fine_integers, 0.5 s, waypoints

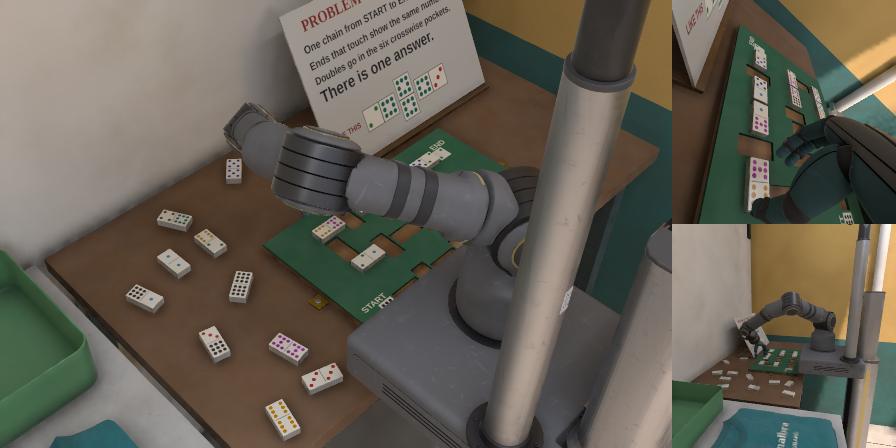R 426 -16 67, 0 0 -100, -56 -83 0, 46, tips 13 10 104, 18 68 105, 4 69 105. Base. Camera -298 670 1017, 51 -50 -70, -70 -71 0
42622,-1636,6651,30006,-9172,12,4559,1266,1028,10441,1813,6830,10541,374,6862,10527,0,0,0

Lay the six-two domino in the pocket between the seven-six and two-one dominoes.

53321,12098,5290,31414,-723,-20,4570,1273,991,10440,1809,6851,10541,378,6853,10527,25,2,-3
